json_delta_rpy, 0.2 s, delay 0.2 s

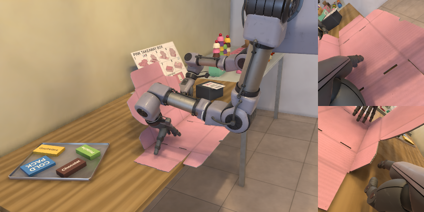R 548 -282 805, 0 -1 -100, 21 98 -1, 0, tips 33 78 95, 30 140 100, 5 40 63, -11 37 59, -27 36 54. L 421 151 800, -1 11 -99, -3 99 11, 96, tips 13 23 118, 30 -142 99, 5 -149 106, -20 -142 101, -44 -120 88. Base. Camera -138 1013 1387, 52 -77 -37, -84 -53 -6

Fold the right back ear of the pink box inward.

{"right": {"position": {"x": -8.4, "y": -1.0, "z": -1.2}, "rotation": {"roll": 0.0, "pitch": 0.0, "yaw": 0.7}}, "left": {"position": {"x": -8.6, "y": 0.8, "z": -5.2}}}
